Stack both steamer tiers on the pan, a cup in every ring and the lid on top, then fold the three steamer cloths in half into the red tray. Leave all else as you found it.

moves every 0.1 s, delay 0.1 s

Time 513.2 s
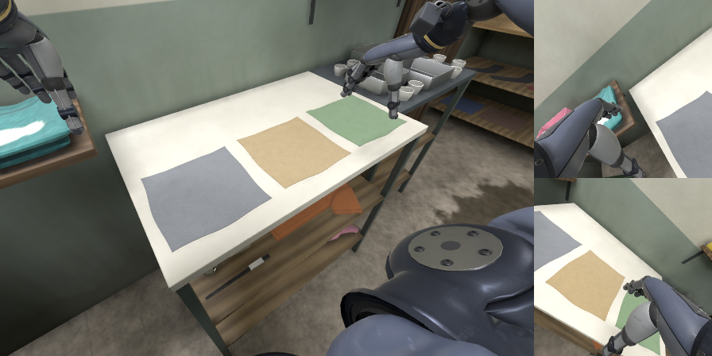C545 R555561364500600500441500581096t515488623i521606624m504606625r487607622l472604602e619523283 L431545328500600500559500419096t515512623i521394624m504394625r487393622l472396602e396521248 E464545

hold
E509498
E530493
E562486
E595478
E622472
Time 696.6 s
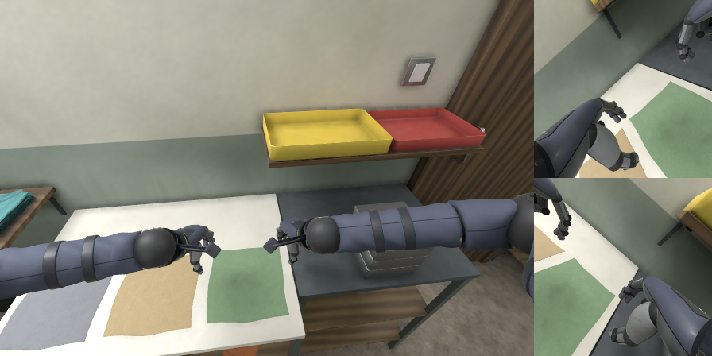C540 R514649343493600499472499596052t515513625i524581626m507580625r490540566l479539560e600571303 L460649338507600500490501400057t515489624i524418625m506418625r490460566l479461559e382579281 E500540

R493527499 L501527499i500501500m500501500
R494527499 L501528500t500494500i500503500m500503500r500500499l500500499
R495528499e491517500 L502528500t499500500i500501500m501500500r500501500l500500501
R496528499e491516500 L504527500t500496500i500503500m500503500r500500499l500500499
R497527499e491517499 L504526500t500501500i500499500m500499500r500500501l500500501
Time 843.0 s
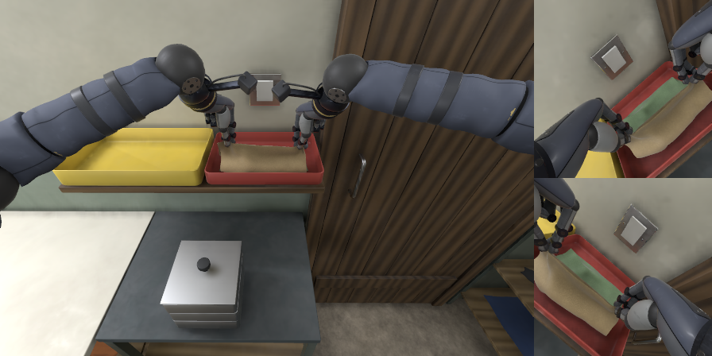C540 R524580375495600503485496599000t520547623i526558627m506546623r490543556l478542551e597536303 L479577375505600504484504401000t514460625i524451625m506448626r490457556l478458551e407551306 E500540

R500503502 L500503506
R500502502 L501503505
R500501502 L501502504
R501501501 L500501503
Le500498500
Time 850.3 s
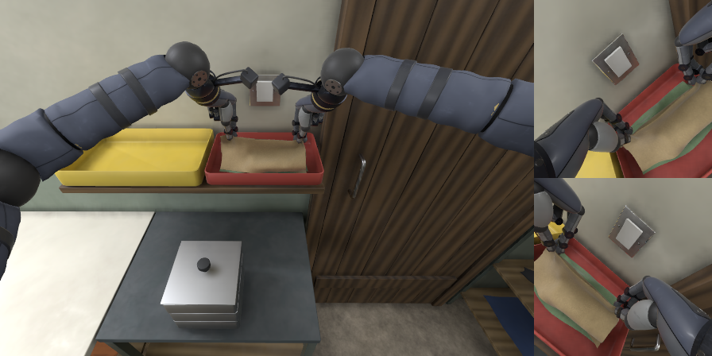C540 R524579382495600503485496599000t520547623i526558627m506546622r490543556l478542551e593537305 L479577385505600504484504401000t514460625i524451625m506448626r490457556l478458551e413551309 E500540

R500499504 L500500505
R500499503 L500500503
hold
R500500500
R500500500
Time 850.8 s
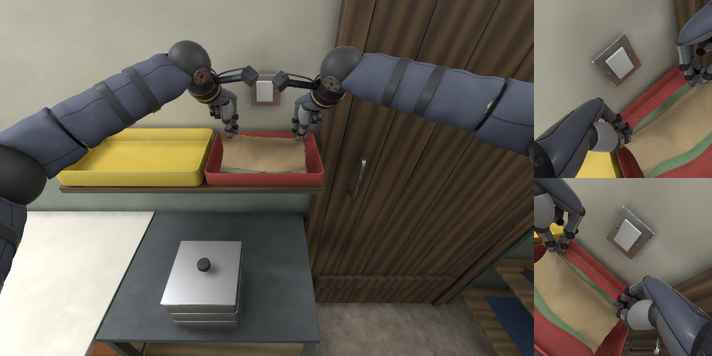C540 R524579383495600503485496599000t520547623i526558627m506546622r490543556l478542551e593537306 L479577387505600504484504401000t514460625i524451625m506448626r490457556l478458551e414551309 E500540

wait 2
R500498500
R500496500
R500495501 L500500500
R500495501
R500495500
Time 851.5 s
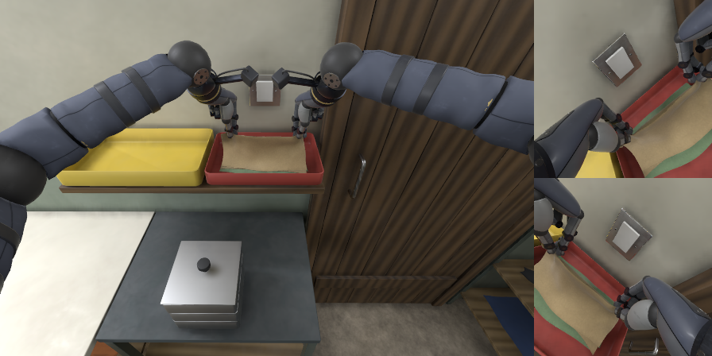C540 R524577384495600503485496599000t520547623i526558627m506546622r490543556l478542551e592536306 L479577387505600504484504401000t514460625i524451625m506448626r490457556l478458551e414551309 E500540

R500496500
hold
hold
L500500500
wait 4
R499500499
hold
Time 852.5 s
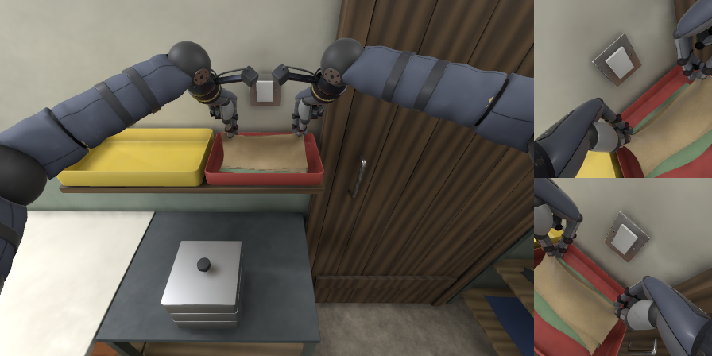C540 R524576384495600503485496599000t520547623i526558627m506546622r490543556l478542551e592536306 L479577387505600504484504401000t514460625i524451625m506448626r490457556l478458551e414551309 E500540

hold
hold
R500500498 L500500499
R500500496
R501500495 L500501499
R501501495e503496497 L500502499
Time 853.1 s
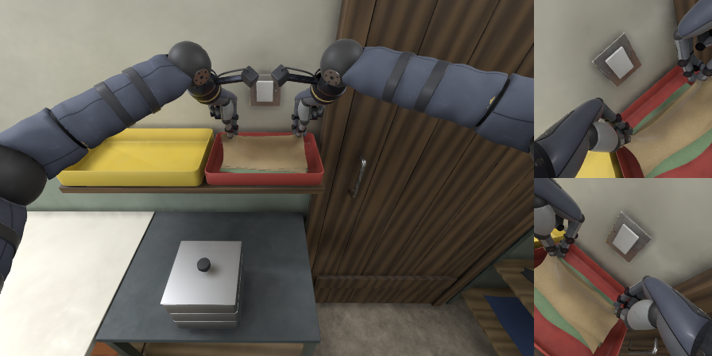C540 R524576382495600503485496599000t520547623i526558627m506546622r490543556l478542551e593536305 L479578387505600504484504401000t514460625i524451625m506448626r490457556l478458551e414551309 E500540

R500504498 L500503501
R500506501 L500505504
R500508504 L500506505
R500508505 L500506505
R500508505 L500506504
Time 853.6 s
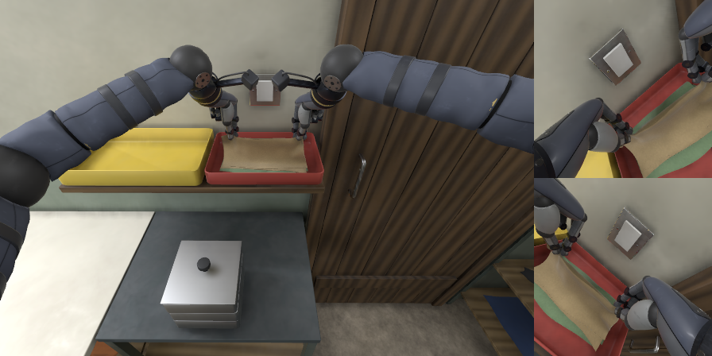C540 R524579383495600503485496599000t520547623i526558627m506546622r490543556l478542551e592536305 L479580388505600504484504401000t514460625i524451625m506448626r490457556l478458551e415552309 E500540

R500508504 L500506504e502499501
R500507504 L500506504
R500506505 L500505504
R500507505 L500506504
R500508505 L500507504
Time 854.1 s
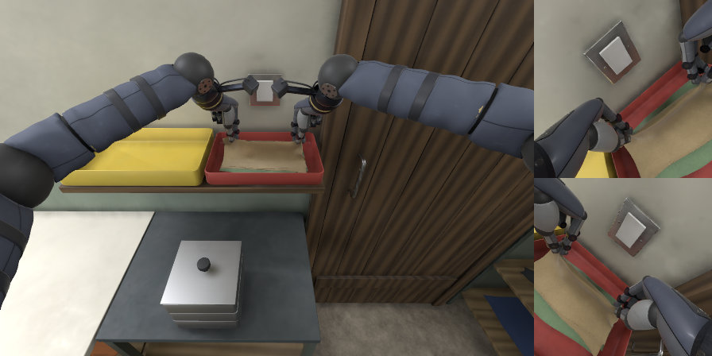C540 R524583386495600503485496599000t520547623i526558627m506546622r490543556l478542551e591539307 L479583391505600504484504401000t514460625i524451625m506448626r490457556l478458551e416553310 E500540

R500507505 L500507504
R500507505 L500506504
R500507504 L500505504
R500506504 L499506504
R500505504 L500505503
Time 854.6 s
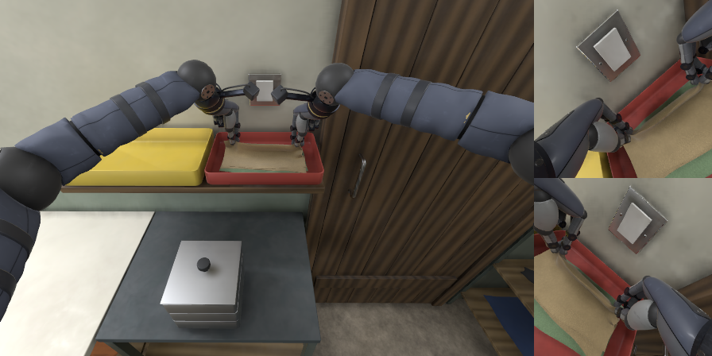C540 R524587389495600503485496599000t520547623i526558627m506546622r490543556l478542551e590541308 L479587393505600504485504401000t514460625i524451625m506448626r490457556l478458551e417555310 E500540

R500505503 L500505502
R500504502 L500504501
R500502501 L500503501
hold
R500500500
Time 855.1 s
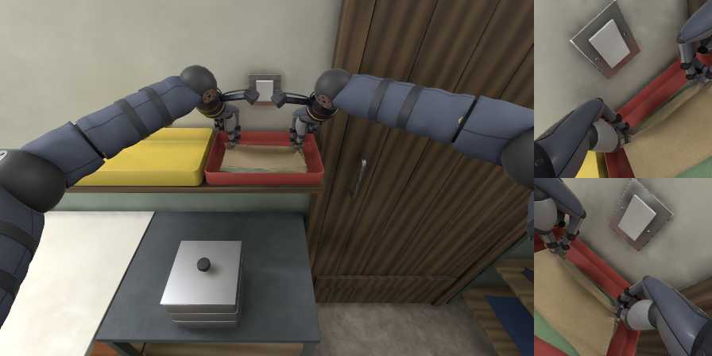C540 R524589390495600503485496599000t520547623i526558627m506546622r490543556l478542551e589542308 L479589394505600504484504401000t514460625i524451625m506448626r490457556l478458551e417556311 E500540

hold
hold
R500497499 L500498499
R500494498 L500496498
R500492498 L500494497
R500490497 L500493496
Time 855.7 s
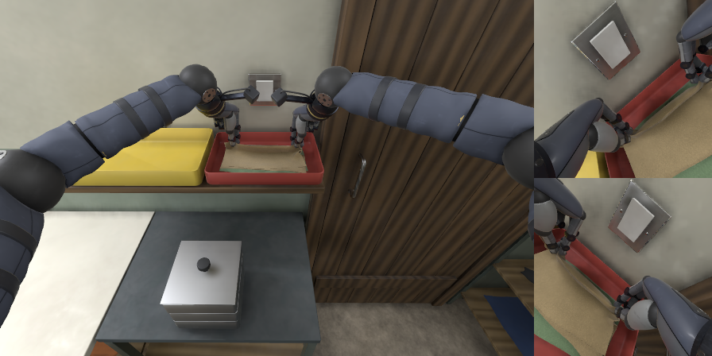C540 R524587389495600503485496599000t520547623i526558627m506546622r490543556l478542551e589541308 L479588394505600504484504401000t514460625i524451625m506448626r490457556l478458551e417555310 E500540

R500489497 L500493496
R500488497 L500492496
R500487497 L500492495
R500486497e499489498 L500492495
R500486498e499490498 L500492495
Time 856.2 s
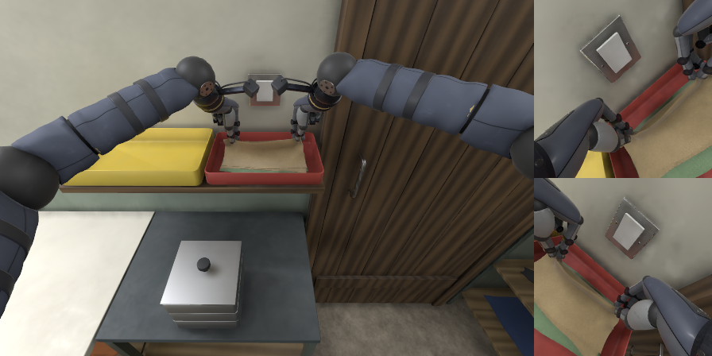C540 R524579388495600503485496599000t520547623i526558627m506546622r490543556l478542551e590538307 L479583391505600504484505401000t514460625i524451625m506448626r490457556l478458551e416554310 E500540

R500487498 L499492495
R500487498 L499493495
R500487499 L500493495
R500488499 L501493495
R500490499 L501494495
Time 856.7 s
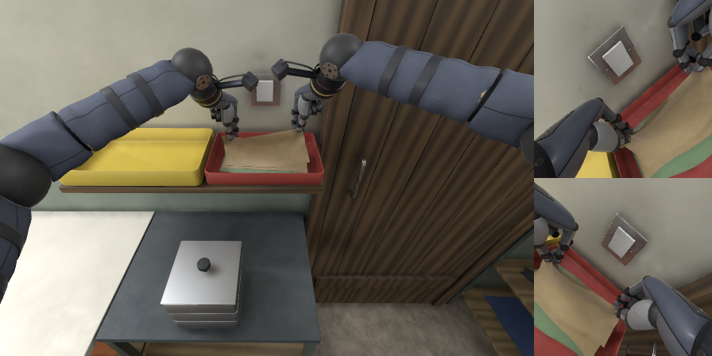C540 R524573387495600503485496599000t520547623i526558627m506546622r490543556l478542551e589535306 L479580389505600504484505401000t514460625i524451625m506448626r490457556l478458551e415552309 E500540

R500491499 L500495496
R500492499 L500496497
R500494500 L500497497
R500496500 L500497498
hold
